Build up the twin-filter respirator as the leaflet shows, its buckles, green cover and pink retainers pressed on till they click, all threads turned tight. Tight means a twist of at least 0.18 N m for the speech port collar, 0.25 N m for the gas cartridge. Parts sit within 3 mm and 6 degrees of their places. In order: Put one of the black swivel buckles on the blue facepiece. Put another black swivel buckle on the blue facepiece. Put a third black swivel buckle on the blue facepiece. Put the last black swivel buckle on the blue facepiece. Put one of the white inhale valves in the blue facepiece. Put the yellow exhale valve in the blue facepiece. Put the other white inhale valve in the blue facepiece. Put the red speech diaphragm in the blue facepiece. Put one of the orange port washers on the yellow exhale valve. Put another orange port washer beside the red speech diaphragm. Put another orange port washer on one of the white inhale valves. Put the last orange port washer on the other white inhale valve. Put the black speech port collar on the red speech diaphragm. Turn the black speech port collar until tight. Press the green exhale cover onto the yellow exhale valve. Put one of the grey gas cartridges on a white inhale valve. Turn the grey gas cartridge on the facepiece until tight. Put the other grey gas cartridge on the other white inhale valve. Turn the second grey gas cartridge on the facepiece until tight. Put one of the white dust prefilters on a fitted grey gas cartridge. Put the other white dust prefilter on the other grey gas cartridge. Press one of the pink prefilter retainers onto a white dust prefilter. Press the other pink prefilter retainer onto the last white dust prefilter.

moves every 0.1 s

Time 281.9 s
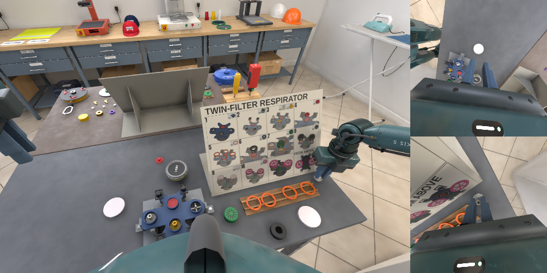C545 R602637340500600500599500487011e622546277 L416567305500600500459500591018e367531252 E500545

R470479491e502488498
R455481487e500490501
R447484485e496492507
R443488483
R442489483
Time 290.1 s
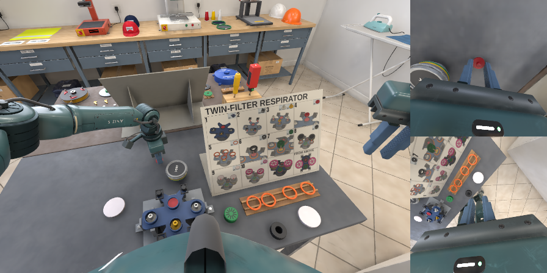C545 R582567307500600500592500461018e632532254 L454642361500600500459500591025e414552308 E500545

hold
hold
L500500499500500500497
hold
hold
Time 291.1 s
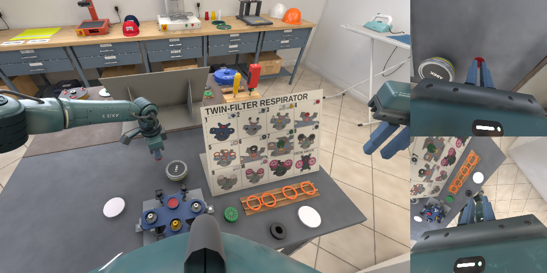C545 R582567307500600500592500461018e632532254 L455634359500600500459500591008e411548308 E500545

L513468469
L519474456
Re500500500 L521481450e487481494
L522485447e493483496
L522487446
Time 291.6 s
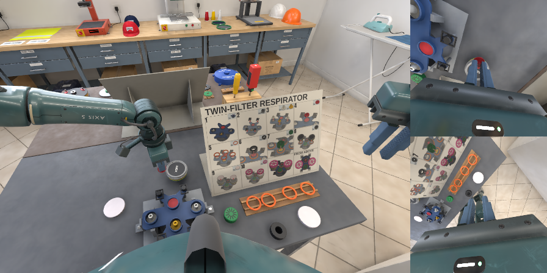C545 R582568307500600500592500461018e632532254 L465623335500600500459500591008e404538304 E500545

L522487447
L522489449
L521493452
L516502462
L510511475
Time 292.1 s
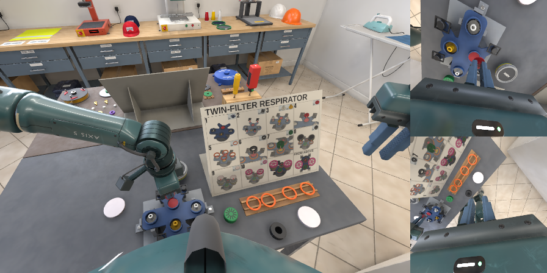C545 R582568307500600500592500461018e632532254 L475620311500600500459500591008e405536305 E500545

L505514488
L502513496
L500508500500500500500
hold
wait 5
L501501501
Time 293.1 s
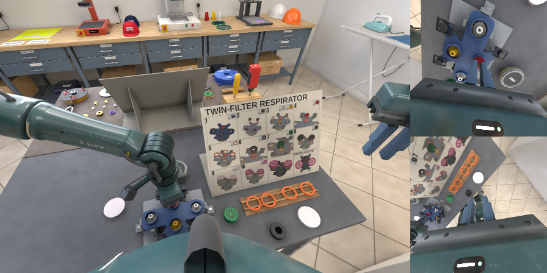C545 R582568307500600500592500461018e632532254 L476624309500600500459500591008e407539306 E500545

L502502502
L502504502
L501504501
L500505500e503500501
L500506500
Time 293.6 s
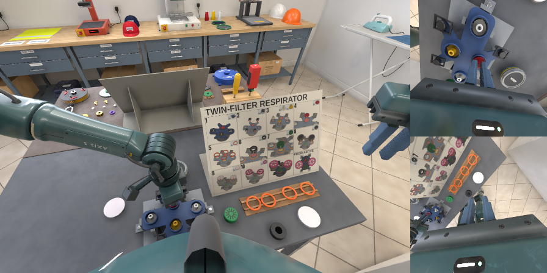C545 R582568307500600500592500461018e632532254 L476626310500600499459501591008e408540307 E500545

L500504500
hold
L500501500
hold
L500501500500500500509
hold
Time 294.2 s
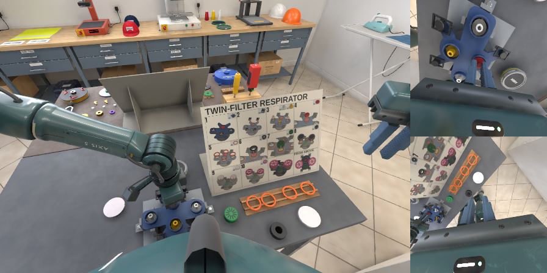C545 R582567307500600500592500461018e632532254 L476626310500600499459501591015e408539307 E500545

hold
hold
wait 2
R501510504500506500540 L500492500
R502522509500512500500 L498482500
R504536515500516500500 L491471499
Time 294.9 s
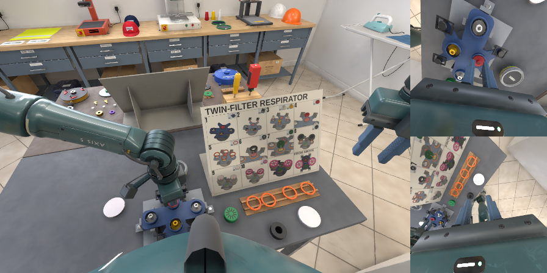C545 R583573310500600500587500451038e632533255 L476622310500600500459500591017e407538306 E500545

R505546519500518500500 L481463498
R506554522500520500500 L468459498
R506557523500522500500e497505512 L459459497
R506558524501523500500 L454459496
R506558525501523500500 L451460496e458484453
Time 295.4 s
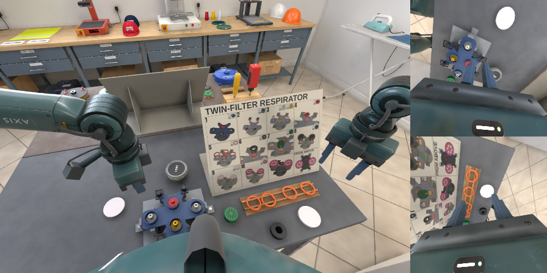C545 R586602321500600500562500422058e630536261 L457600308501600500459500591017e389527292 E500545

R505558523501521500500 L451460496
R505555520501519500500 L451460496
R503546514501515500500 L451461496
R502536509500511501500 L450460495
R501524504 L452461495
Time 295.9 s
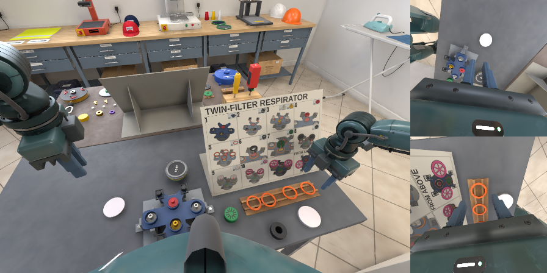C545 R588626329500600499538499408058e626542271 L431579306501600500459500591017e371527265 E500545

R500515501501502500500 L455464496
R500507500 L463471498
L472478499
L484487499
hold
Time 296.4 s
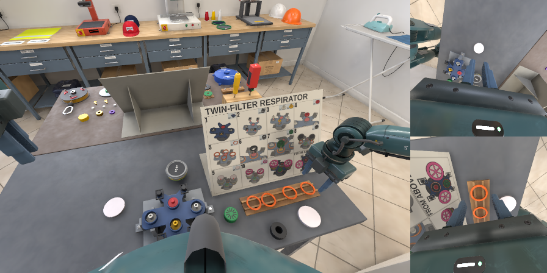C545 R588629329500600500538500407058e626544272 L417568305500600500459500591017e367531253 E500545

hold
hold
hold
R500509500
R500519500
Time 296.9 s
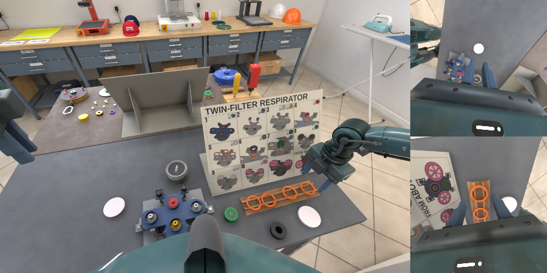C545 R588631329500600500538500407058e625544272 L417568305500600500459500591017e367531253 E500545

R500523500e495503509
R500519500e496502507
R500514500e497503505
R500511499e499505501
hold
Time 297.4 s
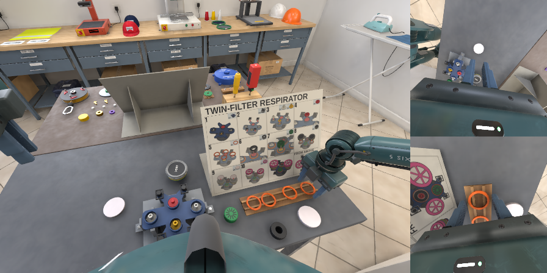C545 R588640329500600500538500407058e624546275 L417568305500600500459500591017e367531253 E500545

hold
hold
R500500500500500500487
hold
hold
hold
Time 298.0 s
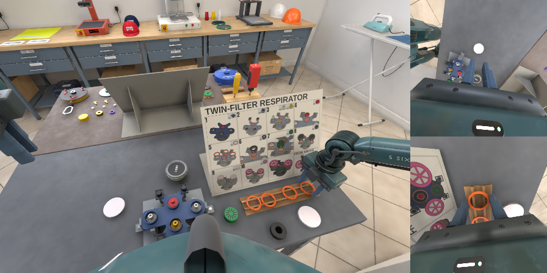C545 R588640329500600500538500407047e624547275 L417568305500600500459500591017e367531253 E500545

R500500500500500500496
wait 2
R500492500
R497484499
R484479495
R469480490
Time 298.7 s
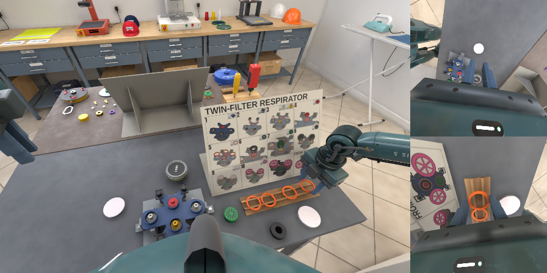C545 R584633328500600501538501407047e624545274 L417568305500600500459500591017e367531253 E500545

R456483487
R448486484
R444489482e483498525
R443491482e479498529
R442491482e475501531
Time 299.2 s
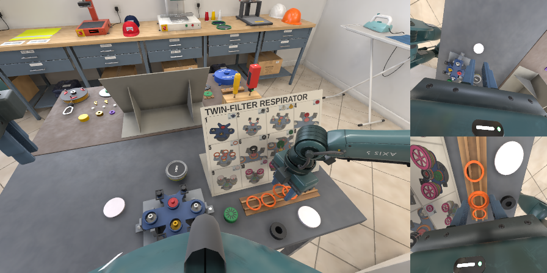C545 R556627319500600501538501407047e618544284 L417568305500600500459500591017e367530253 E500545

R443492482e471502532
R443492482499500501500e466501533
R444492482
R443492482
R442492482
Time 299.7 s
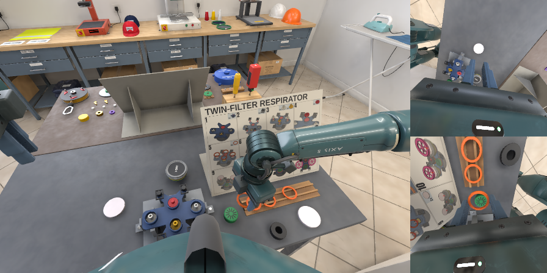C545 R526623310500600500538500407047e599545301 L417568305500600500459500591017e367531253 E500545

R443492482
R444492482
R444492482
R444493482e442503514
R446496483e443503509
